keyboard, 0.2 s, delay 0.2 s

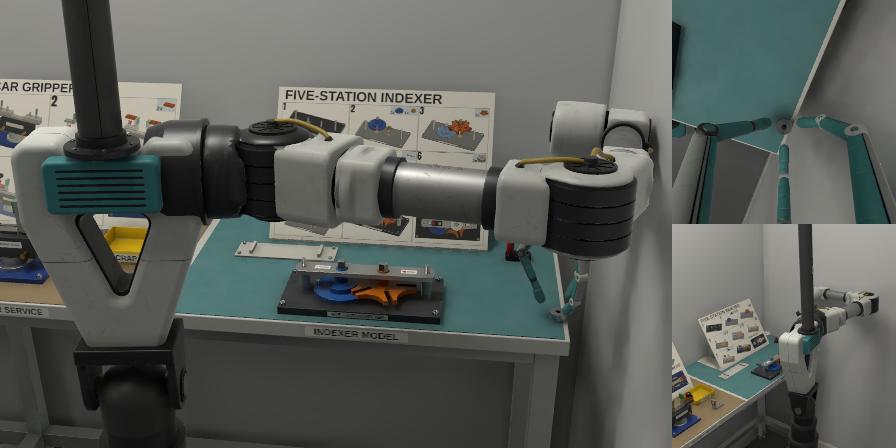R 348 728 1234, 0 100 0, 95 0 -31, 42, tips 0 -27 199, 24 14 199, -24 14 199. Base. Camera 766, -1 43 90, 100 2 0

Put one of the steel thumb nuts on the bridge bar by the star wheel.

> f5 x9 thumb 0 3 0 index -2 -1 0 middle 2 -2 0
